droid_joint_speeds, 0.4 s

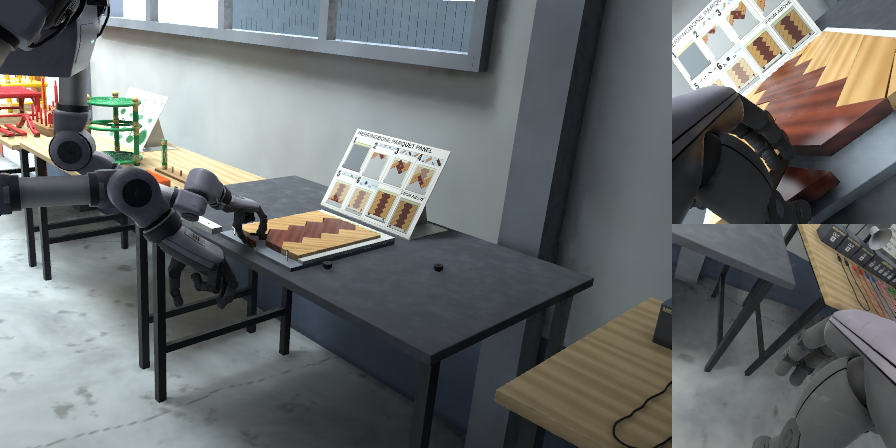R joints -37 21 129 7 -55 16, 292 -331 145, 0 0 -100, 100 0 0, 56, tips 15 11 124, 24 82 125, 5 82 125, -11 40 66, -27 38 59. L joints -10 -2 79 -53 -29 64, 449 307 38, 25 14 -96, -85 -44 -28, 37, tips 15 -21 124, 23 -73 126, 5 -73 125, -11 -40 64, -27 -38 58. Torso joints 610. Base. Camera 266 -1337 613, 23 92 -30, 97 -22 7

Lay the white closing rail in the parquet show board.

[-0.01, 0.01, 0.00, 0.00, 0.01, 0.01, 0.41, 0.000, 0.000, 0.000, 0.000, 0.000, 0.000, 0.000, 0.000, 0.000, 0.000, 0.000, 0.000, 0.000, 0.000, 0.000, 0.06, 0.12, -0.23, -0.67, 0.15, 0.78, 0.60, 0.000, 0.000, 0.000, 0.000, 0.000, 0.000, 0.000, 0.000, 0.000, 0.001, 0.001, 0.004, 0.000, 0.001, 0.003, 0.000, 0.000, 0.000, 0.000]
